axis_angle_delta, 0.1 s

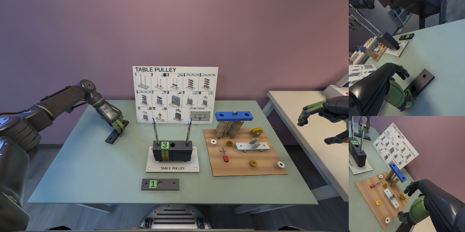R 310 -398 283, 0 1 -100, 91 41 1, 52, tips 15 13 124, 24 80 125, 7 81 125, -10 40 66, -21 39 60. L 497 301 43, 2 -4 -100, 54 84 -2, 56, tips 15 -11 124, 24 -82 126, 6 -82 125, -10 -40 66, -21 -39 59. Base. Head 0 49. Camera 99 -1 583, 66 0 -75, 0 -100 0

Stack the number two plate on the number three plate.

right position: 0.0 0.0 0.0; gripper: 5.2; thumb: 0.0 -0.1 0.0; index: 0.0 0.0 0.0; middle: 0.0 0.1 0.0; ring: 0.0 0.0 -0.1; little: 0.0 0.0 0.0
left position: -0.2 0.2 -1.2; rotation: 0.10 0.13 -0.99 0.5; thumb: 0.0 0.0 0.0; index: 0.0 0.0 0.0; middle: 0.0 0.0 0.0; ring: 0.0 0.0 -0.1; little: 0.1 0.0 -0.1
base: 0.0 0.0 0.0
